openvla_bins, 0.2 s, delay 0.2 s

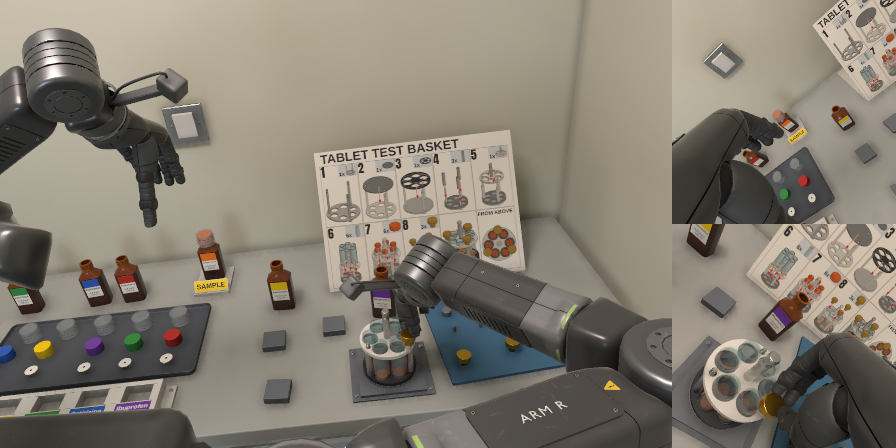R 119 172 875, 12 85 52, -7 -52 85, 5, tips 6 40 121, 20 63 128, 4 57 126, -9 41 57, -22 41 51. L -234 -38 726, 12 85 51, -2 52 -85, 96, tips 15 12 123, 21 -106 124, 4 -106 125, -13 -107 122, -28 -104 102. Base. Camera 721, -11 -85 -51

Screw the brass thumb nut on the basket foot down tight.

128 128 128 132 154 143 0 129 128 129 128 127 127 129 130 128 128 128 128 128 128 128 128 128 128 128 128 128 255 128 128 128 128 128 128 128 128 128 128 128 128 128 128 128 128 128 128
